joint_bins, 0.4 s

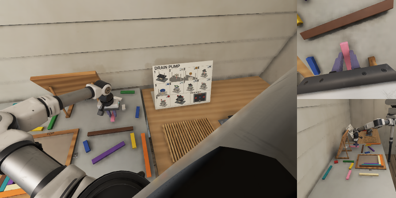R joints -37 100 110 104 84 69 -35, 721 -102 48, 0 0 -100, 50 87 -1, 21. Torso joints 667. Base. Camera 237 -45 658, 57 -38 -73, -56 -83 0

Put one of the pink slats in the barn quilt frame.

89 143 114 160 114 139 191 27 128 128 128 128
